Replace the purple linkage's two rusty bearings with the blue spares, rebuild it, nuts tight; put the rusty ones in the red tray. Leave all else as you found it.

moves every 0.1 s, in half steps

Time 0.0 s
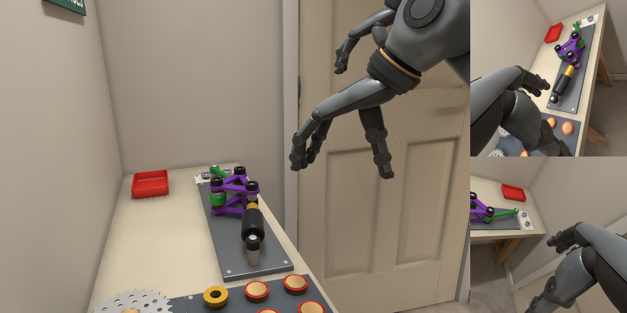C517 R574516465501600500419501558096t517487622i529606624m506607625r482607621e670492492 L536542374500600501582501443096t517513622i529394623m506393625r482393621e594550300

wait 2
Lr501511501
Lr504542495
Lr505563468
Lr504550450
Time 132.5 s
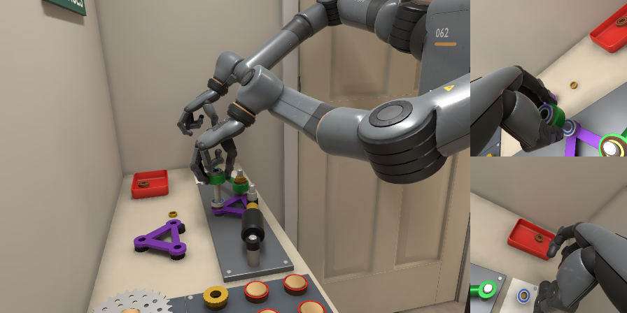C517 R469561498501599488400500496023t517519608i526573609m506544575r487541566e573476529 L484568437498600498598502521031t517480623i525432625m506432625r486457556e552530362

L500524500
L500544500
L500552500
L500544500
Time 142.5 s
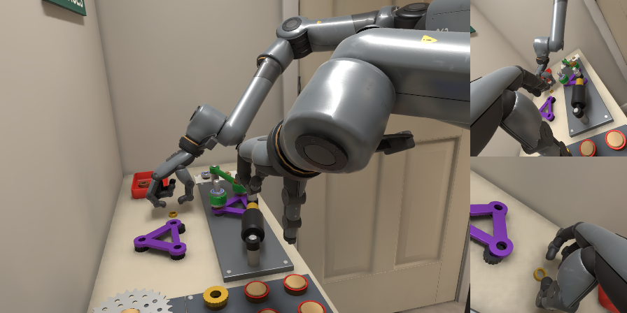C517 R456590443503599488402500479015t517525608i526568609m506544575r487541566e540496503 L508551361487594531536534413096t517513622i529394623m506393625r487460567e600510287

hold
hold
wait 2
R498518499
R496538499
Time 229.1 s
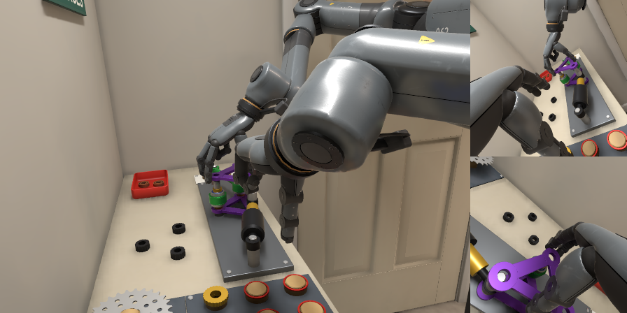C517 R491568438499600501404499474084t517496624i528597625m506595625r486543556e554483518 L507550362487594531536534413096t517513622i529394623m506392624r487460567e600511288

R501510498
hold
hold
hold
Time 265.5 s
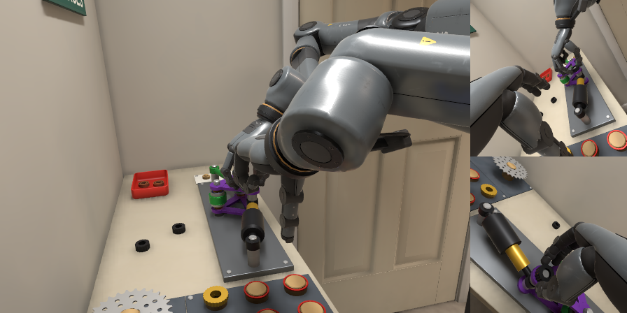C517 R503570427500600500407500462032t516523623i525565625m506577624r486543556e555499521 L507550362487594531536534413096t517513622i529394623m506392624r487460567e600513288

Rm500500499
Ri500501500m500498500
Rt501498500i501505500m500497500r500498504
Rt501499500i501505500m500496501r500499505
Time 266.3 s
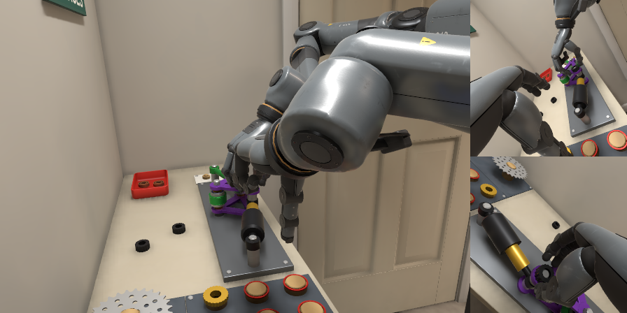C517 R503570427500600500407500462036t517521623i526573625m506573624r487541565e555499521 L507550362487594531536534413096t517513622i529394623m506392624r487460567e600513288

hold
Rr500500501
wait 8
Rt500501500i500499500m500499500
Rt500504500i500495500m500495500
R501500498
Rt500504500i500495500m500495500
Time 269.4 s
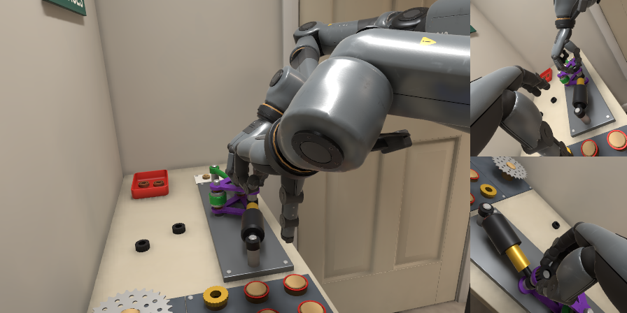C517 R503570427500600500407500464020t516525623i525561625m506561624r487541558e554499520 L507550362487594531536534413096t517513622i529394623m506392624r487460567e600513288

R499500502500530500500
R499500502500532500500
R499500502500526500500
R499500502502514501500
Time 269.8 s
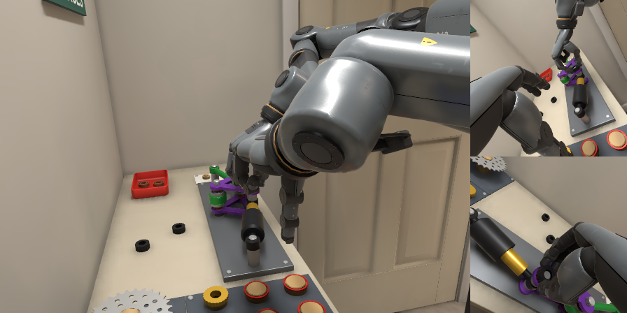C517 R503570426500600499401500484019t512525623i525560624m506562625r487542557e551502518 L507550361487594531536534413096t517513622i529394623m506392624r487460567e600513288

Rt510534487i499484493r500501499
hold
hold
hold
hold
hold
hold
hold
Rt510535487
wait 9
Rt510535487
hold
hold
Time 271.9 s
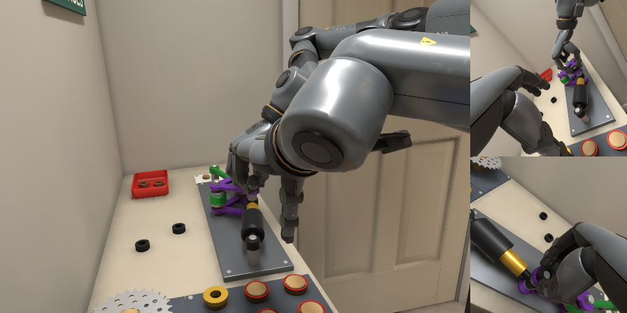C517 R503570426500600500401500485020t516525623i525560624m506562625r486543556e551502517 L507550362487594531536534413096t517513622i529394623m506392624r487460567e600513288

hold
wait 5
R501500503500514500500
R501500504500526500500
R499500504500530500500
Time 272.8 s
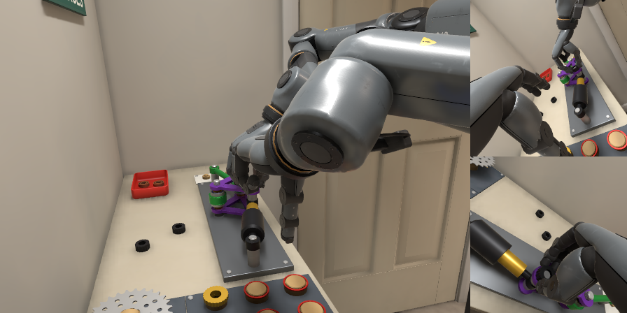C517 R503570427500600500400500494019t516525623i525561624m506562625r486543556e550503516 L507550362487594531536534413096t517513622i529394623m506392624r487460567e600513288

R499500502500530500500e483504482
R501500503500518500500
hold
hold
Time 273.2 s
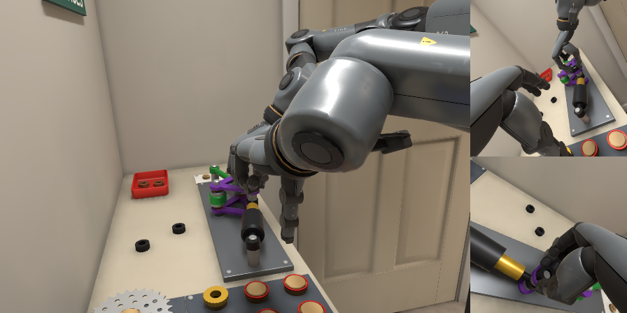C517 R503570427500600500400500507019t516525623i525561624m506562625r486543556e548504513 L507550362487594531536534413096t517513622i529394623m506392624r487460567e600513288

R501498503500502500500
hold
hold
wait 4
R499500502500510500500
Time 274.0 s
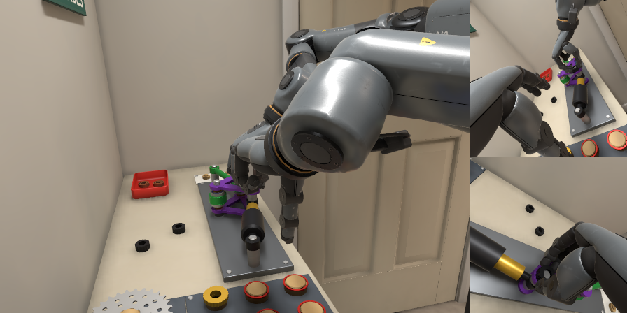C517 R503570427500600500400500508019t516525623i525561624m506562625r486543556e548504513 L507550362487594531536534413096t517513622i529394623m506392624r487460567e600513288

R499500502500520500500
R501500503500522500500
R501500503500520500500
R501500503500514500500
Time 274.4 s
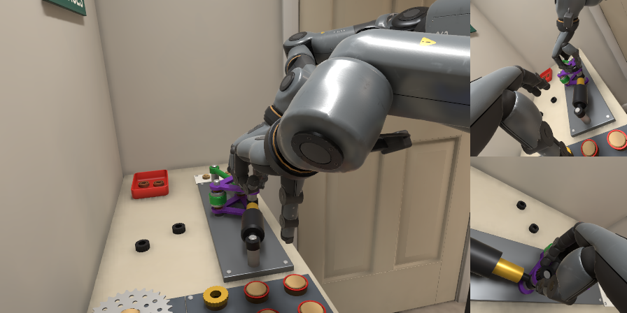C517 R503570427500600500402500521019t516525623i525561624m506562625r486543556e546506510 L507550362487594531536534413096t517513622i529394623m506392624r487460567e600513288

hold
hold
hold
Rt510535486i499484494
hold
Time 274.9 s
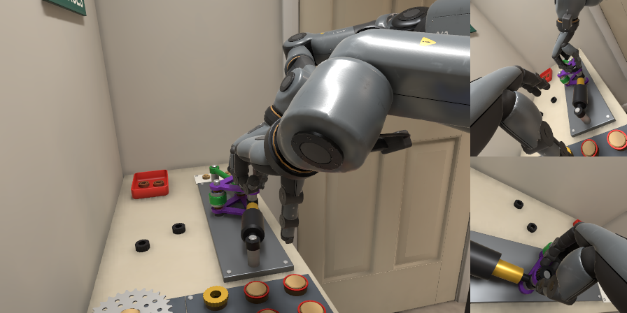C517 R503570427500600500403500524019t516525623i525561624m506562625r486543556e545506510 L507550362487594531536534413096t517513622i529394623m506392624r487460567e600513288

hold
hold
R499500502500512500500
R499500502500522500500
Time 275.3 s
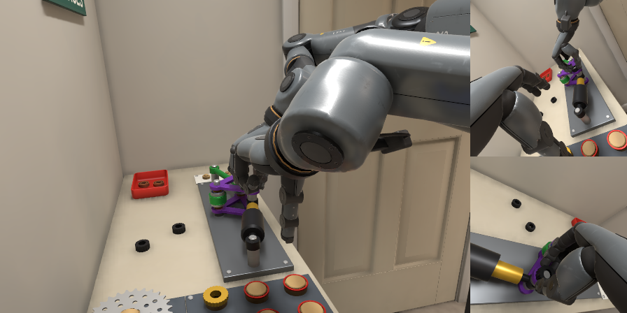C517 R503570427500600500404500529019t517525623i525561624m506562625r486543556e545507509 L507550362487594531536534413096t517513622i529394623m506392624r487460567e600513288

R499498502500518500500
R501500503
Rt504534486
hold
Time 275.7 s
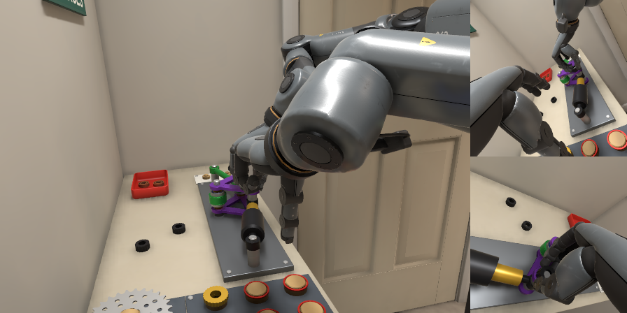C517 R503570427500600500406500534018t520526623i525560624m506562625r486543556e544508508 L507550362487594531536534413096t517513622i529394623m506392624r487460567e600513288

hold
hold
hold
Rt502533486
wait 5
Rt501533487m500482491
hold
R501500503
hold
Rt501526491i499489496m500486494
R501500503t500509498i500496499m500495498
Rt500499500i500501500m500501500
Rt500499500i500501500m500501500
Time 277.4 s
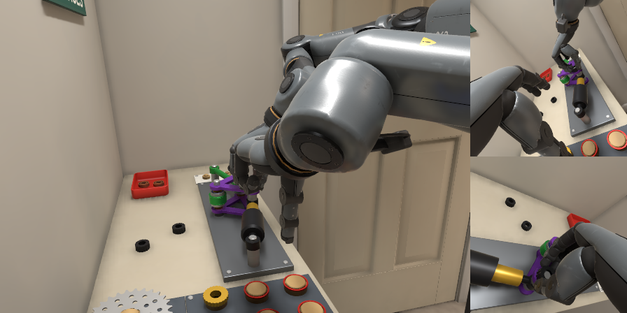C517 R503570427500600500406500534021t519524623i525561625m506563625r486543556e544508507 L507550362487594531536534413096t517513622i529394623m506392624r487460567e600513288

Rt500499500i500502500m500502500
Rt500499500i500502500m500502500
Rt499496500i501507500m500507500r500499502
Rt498490500i501514500m500511500r500499505
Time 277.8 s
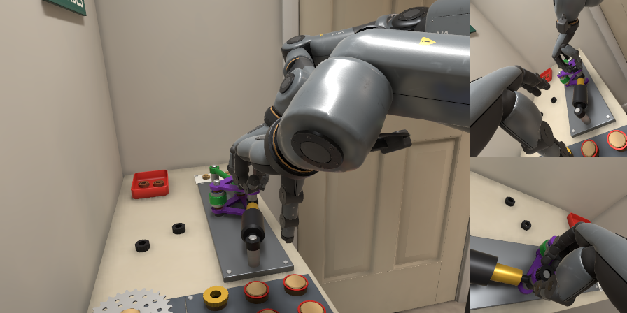C517 R503570427500600500406500534030t519521624i525567625m506568625r486542557e544508508 L507550362487594531536534413096t517513622i529394623m506392624r487460567e600513288

Rt498492500i501512500r500499505
Rt498498500i501506500r500499505
Rr500499505
Rr500499505
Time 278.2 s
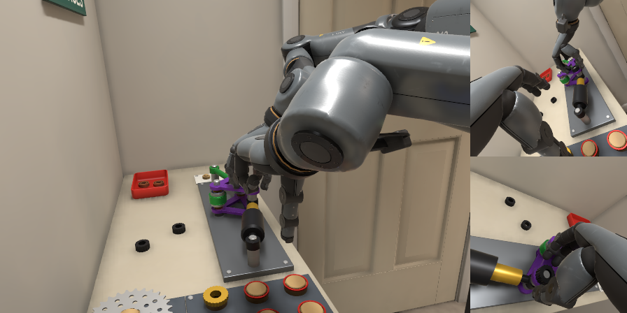C517 R503570427500600500406500534043t517517624i526576625m506575625r487541564e544508508 L507550362487594531536534413096t517513622i529394623m506392624r487460567e600513288

R500498500
R500488500
R489476501500496500500
R434468495500476500500
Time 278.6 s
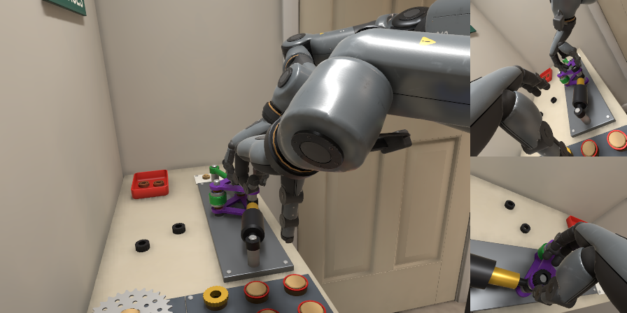C517 R501567427500600500405500530042t517517624i526576625m506576625r487541566e544507508 L507550362487594531536534413096t517513622i529394623m506392624r487460567e600513288

R375468488500454500500e493468496
R359478487500450500500e489476488
R367492489498452499500e485488480
R377510489497454501500e480500470
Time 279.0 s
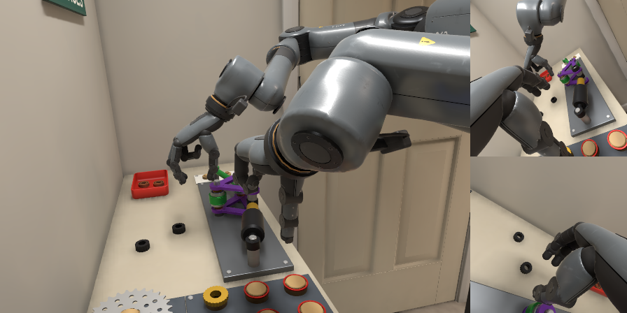C517 R471564424501600500400501494042t517517624i526576625m506576625r487541566e541502505 L507550362487594531536534413096t517513622i529394623m506392624r487460567e600513288

R390526489499460502500
R430562494499476502500
R473594499497490503500
R495592503
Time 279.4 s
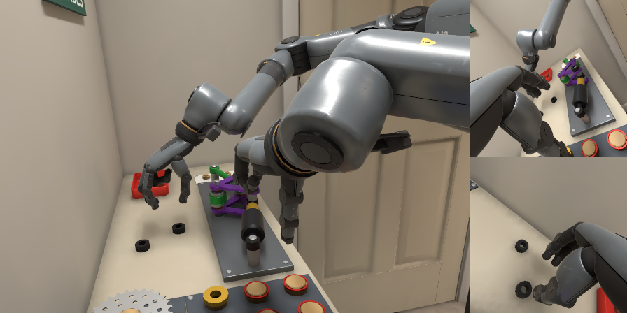C517 R459579422501600500402501479042t517517624i526576625m506576625r487541566e538508498 L507550362487594531536534413096t517513622i529394623m506392624r487460567e600513288

R500566500499500502500
R502536501
hold
hold
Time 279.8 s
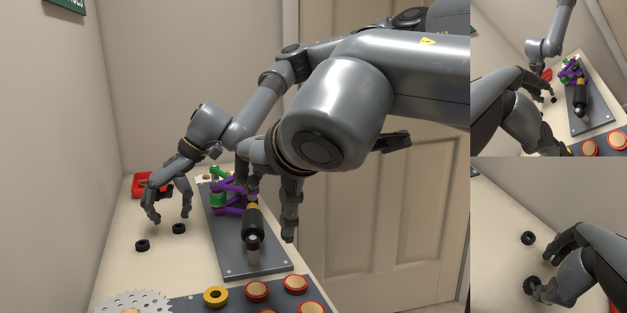C517 R459585423500600500402500479042t517517624i526576625m506576625r487541566e539513497 L507550362487594531536534413096t517513622i529394623m506392624r487460567e600513288

hold
R500500500
hold
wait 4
R510514501e501500503
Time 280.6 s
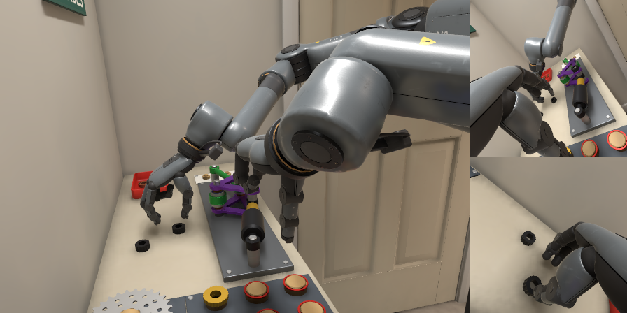C517 R459585422500600500402500479042t517517624i526576625m506576625r487541566e539513497 L507550362487594531536534413096t517513622i529394623m506392624r487460567e600513288

R518530502
R516532501
R508528501
R502516501
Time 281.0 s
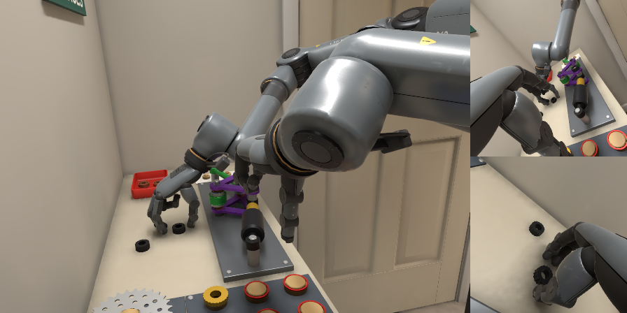C517 R462592423500600500402500479042t517517624i526576625m506576625r487541566e539516497 L507550362487594531536534413096t517513622i529394623m506392624r487460567e600513288

hold
hold
R502500501
hold
Rt500505500i500495500m500495500
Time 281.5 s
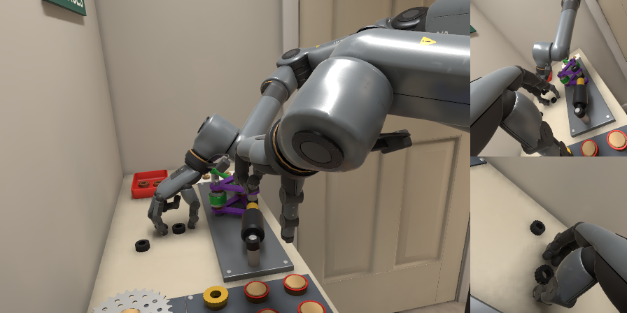C517 R462592423500600500402500479042t517517624i526576625m506576625r487541566e540516497 L507550362487594531536534413096t517513622i529394623m506392624r487460567e600513288

hold
Rt500505500i500495500m500495500
Rt500504500i500495500m500495500
Rt500504500i500495500m500495500
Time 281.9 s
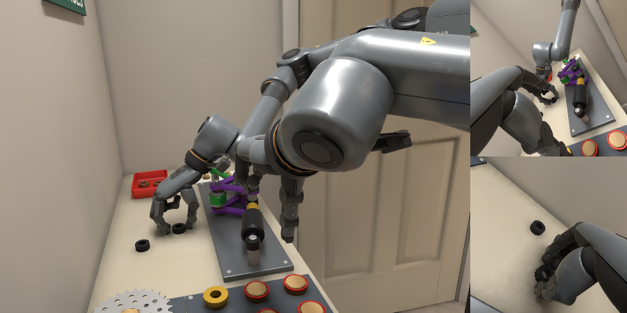C517 R462592423500600500402500479030t517522624i525569625m506569625r487541566e540516497 L507550362487594531536534413096t517513622i529394623m506392624r487460567e600513288

Rt500504500i500495500m500494500
Rt500505500i499495500m500494500
Rt500505500i499495500m500494500
Rt500502499i500499499m500499499
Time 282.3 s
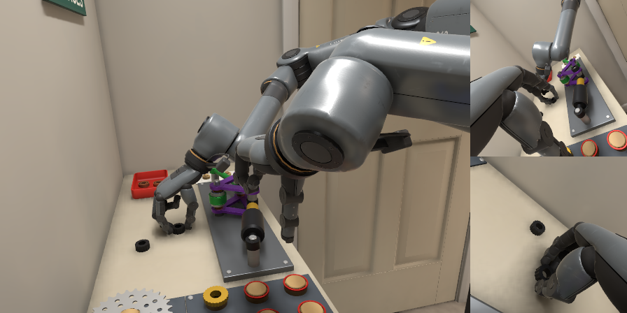C517 R462592423500600500402500479023t517525624i525564625m506563625r487541566e540516497 L507550362487594531536534413096t517513622i529394623m506392624r487460567e600513288

Rt501509498i500497499m500497498r500500499
Rt501515496i500494498m500495497r500500497
Rt501517496i499492498m500493497
Rr500500497
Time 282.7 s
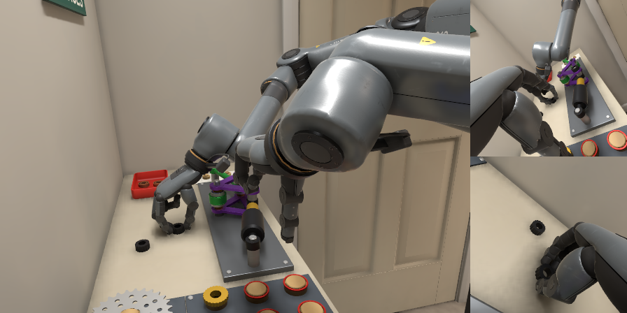C517 R462592423500600500402500479021t516527623i525565625m506563624r487541564e540516497 L507550362487594531536534413096t517513622i529394623m506392624r487460567e600513288

Ri499491498m500492497r500500497
hold
Rr500500497
hold
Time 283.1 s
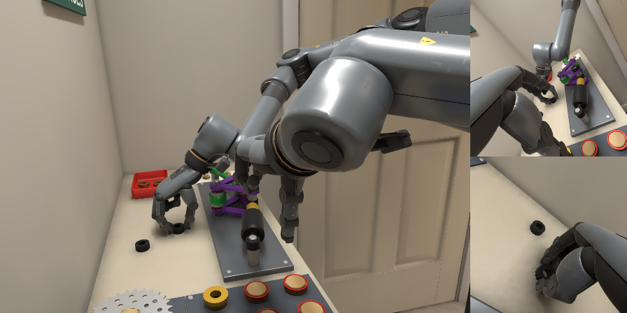C517 R462592423500600500402500479021t516526624i525564625m506563624r487541560e540516497 L507550362487594531536534413096t517513622i529394623m506392624r487460567e600513288

Rt502516496r500501497
hold
R500484500
R500456500r500501498
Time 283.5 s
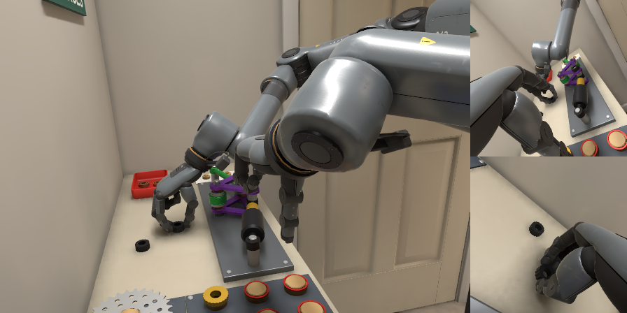C517 R462590423500600500402500479021t516527624i525564625m506563624r487542558e540516497 L507550362487594531536534413096t517513622i529394623m506392624r487460567e600513288

R500426500
R500406500e496448513
R502406501e497444514
R502420501
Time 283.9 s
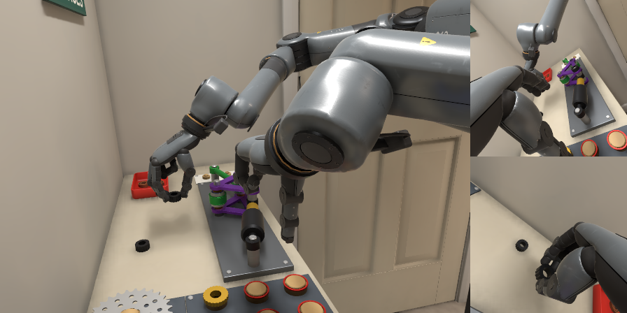C517 R462571423500600500402500479021t516527624i525564625m506563624r486543556e539506501 L507550362487594531536534413096t517513622i529394623m506392624r487460567e600513288

R527446520501472498500
R565470551501430498500
R585488568500414500500
R580498564498418499500
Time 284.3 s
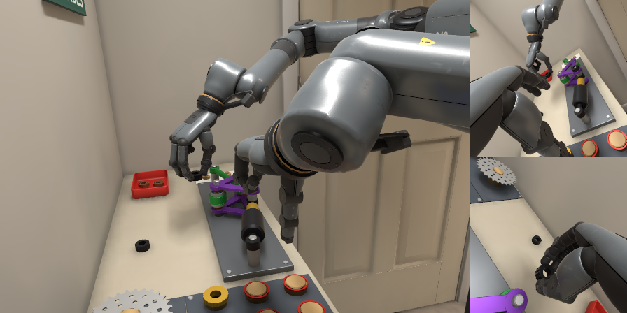C517 R476564434500600500423500436021t516526624i525564625m506563624r486543556e549497515 L507550362487594531536534413096t517513622i529394623m506392624r487460567e600513288

R572504556499424497500
R567506552501428498500
R566506549500430500500e537478527
R565504547500434500500
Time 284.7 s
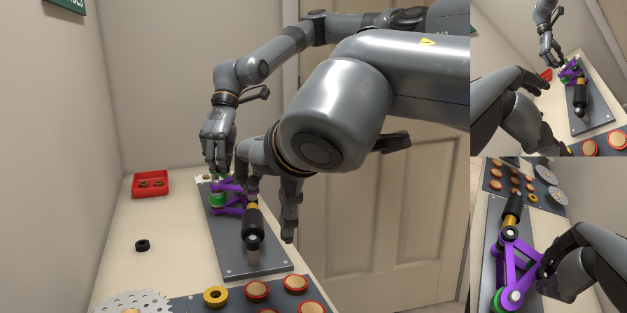C517 R490565445499600500467500406021t516527624i525564625m506563624r486543556e559490524 L507550362487594531536534413096t517513622i529394623m506392624r487460567e600513288

R554502541499444497500
R541502530499458497500
R522502518499474497500
R508502507
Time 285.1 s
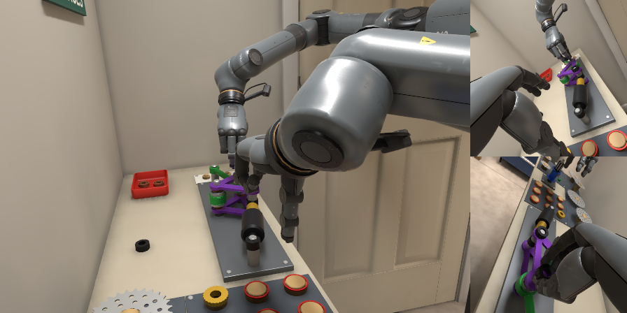C517 R497566451500600499493499400021t516527624i525564625m506563624r486543556e563490527 L507550362487594531536534413096t517513622i529394623m506392624r487460567e600513288

hold
hold
hold
hold
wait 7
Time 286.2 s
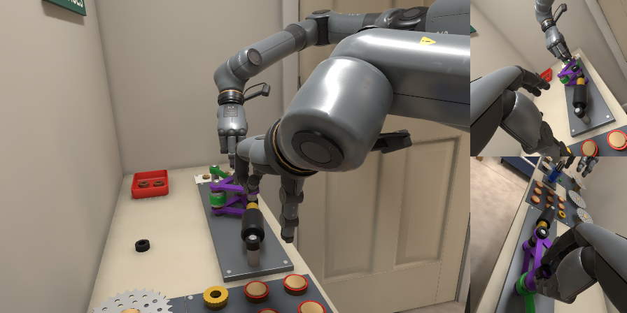C517 R497566451500600500493500400021t516527624i525564625m506563624r486543556e563490527 L507550362487594531536534413096t517513622i529394623m506392624r487460567e600513288

R499504502504500499500
R501508503507500498500
R501508503505500497500
R501508503503500497500
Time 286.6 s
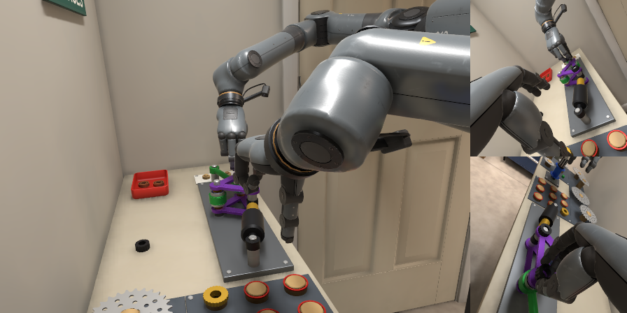C517 R497567451502600503493503400021t516527624i525564625m506563624r486543556e562491526 L507550362487594531536534413096t517513622i529394623m506392624r487460567e600513288

R499510502503500499500
R500510500
R500506500
hold
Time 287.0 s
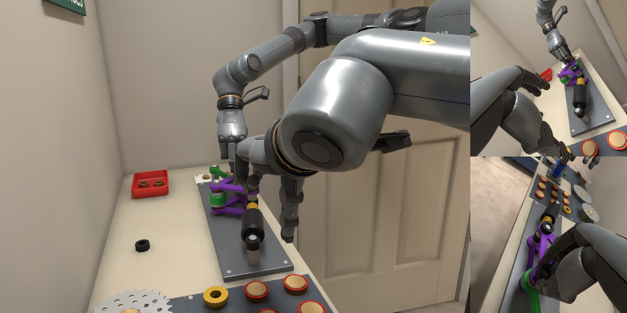C517 R497569451502600504493504400021t516526624i525564625m506563624r486543556e561491526 L507550362487594531536534413096t517513622i529394623m506392624r487460567e600513288

hold
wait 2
R500502500
R500504500502506501500
R499506502502536501500t503516496i499491497m500494498
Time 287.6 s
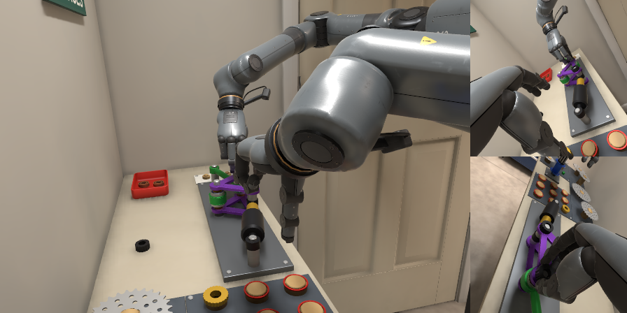C517 R497569451502600504488504401021t517526624i525564625m506563624r486543556e562491526 L507550362487594531536534413096t517513622i529394623m506392624r487460567e600512288

R499508502502568501500
R499508502500576500500
R499508502498572499500
R501508503500572500500
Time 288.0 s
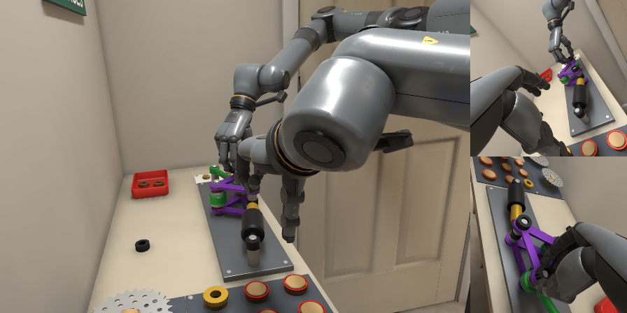C517 R497569451504600502438504422021t517526624i525564624m506563624r486543556e568489529 L507550362487594531536534413096t517513622i529394623m506392624r487460567e600513288

R502508501500574500500e519528513
R502508501500576500500e508540507
R501508503498582499500
R499508502498586499500
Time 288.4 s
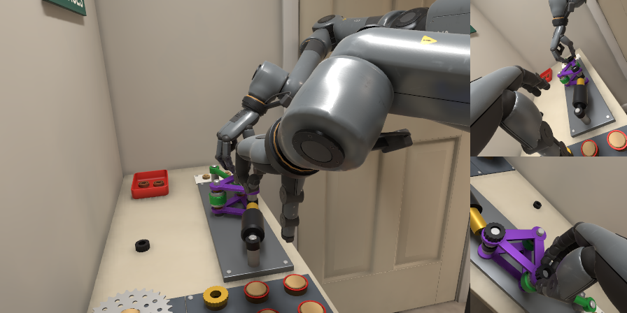C517 R497569451504600499405504470021t517526624i525564624m506563624r486543556e570494531 L507550362487594531536534413096t517513622i529394623m506392624r487460567e600512288

R500508500500588500500
R502508501502576501500
R500506500500542500500
R500506500501514498500
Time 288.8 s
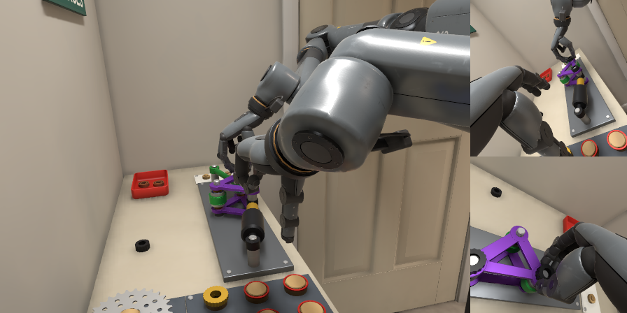C517 R497569451503600497401504513021t517526624i525563624m506563624r486543556e565501528 L507550362487594531536534413096t517513622i529394623m506392624r487460567e600512288

hold
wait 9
R500500500500500500500
hold
Rt501517496i499492498
